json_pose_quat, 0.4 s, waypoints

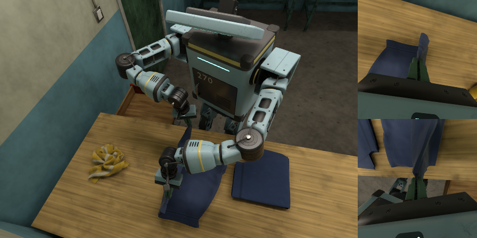R 281 -5 1029, -12 15 -98, 57 -80 -19, 3. L 609 131 969, 41 18 -90, 41 -91 0, 3. Base. Camera 722 406 1893, -40 -44 -80, -64 76 -10
{"right": {"position": [0.281, -0.005, 1.029], "rotation": [0.091, -0.948, -0.304, 0.032], "gripper": 0.003}, "left": {"position": [0.609, 0.131, 0.969], "rotation": [0.047, -0.951, -0.206, -0.224], "gripper": 0.003}, "base": [0.000, 0.000, 0.000]}

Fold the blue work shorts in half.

{"right": {"position": [0.258, 0.041, 1.009], "rotation": [0.102, -0.945, -0.310, 0.035], "gripper": 0.001}, "left": {"position": [0.594, 0.163, 0.953], "rotation": [0.048, -0.951, -0.207, -0.223], "gripper": 0.002}}
